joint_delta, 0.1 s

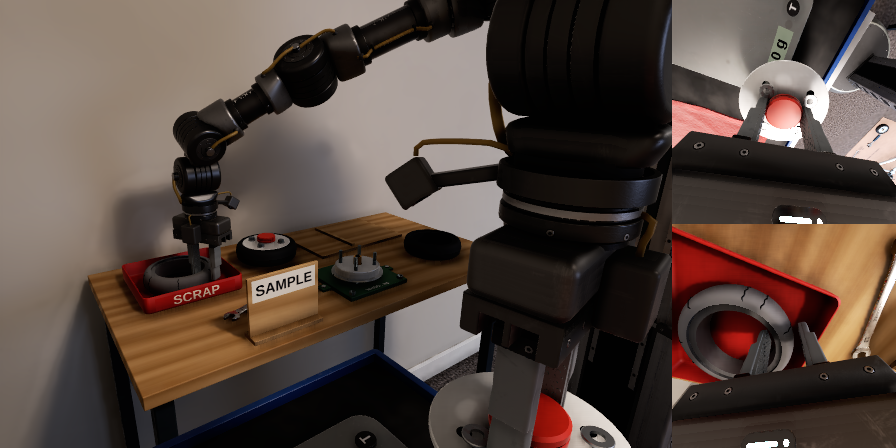R joints 68 20 -121 25 -52 22 58, 613 -410 881, 0 -1 -100, -78 62 -1, 38. L joints 91 45 -110 118 -72 -8 98, 438 303 1069, 0 -1 -100, -89 -45 1, 44. Torso joints 947. Base. Camera 615 466 1255, -30 -90 -30, -95 31 1

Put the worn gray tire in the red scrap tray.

R504509512516497491498500 L501500500501499501501490 B500500500
